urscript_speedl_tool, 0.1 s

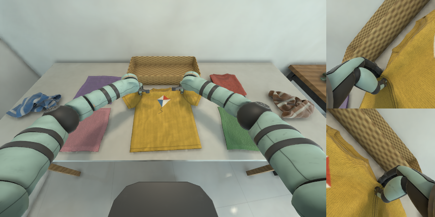R 117 547 533, 0 100 0, 0 0 100, 3, tips 14 37 100, 18 50 103, 4 54 103. L -140 547 518, 0 100 0, -1 0 -100, 4, tips 14 -37 100, 18 -50 102, 4 -55 103. Base. Head 0 45. Camera 558, 0 80 60, 100 0 0

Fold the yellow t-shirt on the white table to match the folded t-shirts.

speedl(in_tool([-0.001, -0.004, 0.004, 0.00, 0.00, 0.00]), a=5) # right
rq_move(229) # right
set_thumb([-0.001, -0.024, 0.005]) # right
set_index([0.000, 0.000, 0.000]) # right
set_middle([0.000, 0.000, 0.000]) # right
speedl(in_tool([0.000, 0.000, 0.000, 0.00, 0.00, 0.00]), a=5) # left
rq_move(226) # left
set_thumb([-0.001, 0.021, 0.015]) # left
set_index([0.001, -0.009, 0.013]) # left
set_middle([0.000, 0.000, 0.000]) # left
set_base([0.000, 0.000, 0.00])
set_head([0.00, 0.00])
